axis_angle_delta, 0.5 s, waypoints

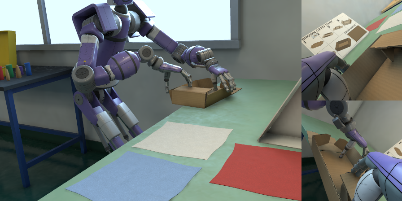R 453 -107 871, 19 11 -97, 83 51 22, 90, tips 13 -8 123, 21 98 126, 6 97 125, -13 99 122. L 625 -1 835, 28 -20 -94, -75 56 -34, 96, tips 13 12 123, 22 -104 125, 4 -107 125, -13 -107 122. Base. Camera 1123 -1445 1228, -51 82 -27, 86 51 -8

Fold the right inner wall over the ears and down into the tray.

right position: 0.8 1.4 -0.6; rotation: -0.01 0.05 -1.00 14.8; gripper: 8.6; thumb: 0.3 0.4 0.1; index: 0.0 0.0 0.0; middle: -0.1 0.0 0.2; ring: 0.0 0.0 0.0
left position: 0.0 -0.1 -0.8; rotation: -0.85 0.53 -0.06 0.4; thumb: 0.6 -0.2 0.1; index: 0.0 -0.3 -0.1; ring: 0.0 0.0 0.0
base: 0.0 0.0 0.0
